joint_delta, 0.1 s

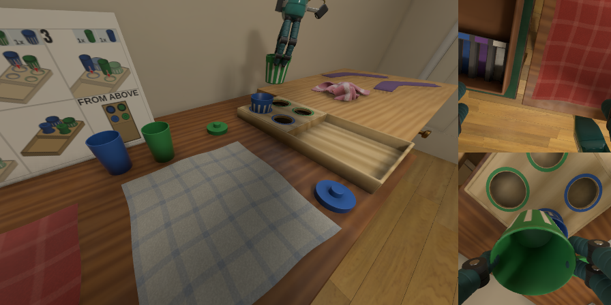R joints 58 98 -51 80 107 -77 -131, 452 -560 192, 11 9 -99, -64 77 0, 65, tips 0 -43 145, 12 39 146, -12 38 146. L joints 73 106 -58 129 -77 80 -46, 337 361 218, 0 0 -100, 0 -100 0, 126, tips 0 75 145, 12 -74 147, -12 -74 147. Torso joints 461. Base. Head -45 38. Camera 168 -61 260, 56 -56 -62, -71 -71 0

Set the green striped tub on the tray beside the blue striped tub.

R493494499474503503476485t500519497i500484498m500485497 L500499500500500501501500 B500500500
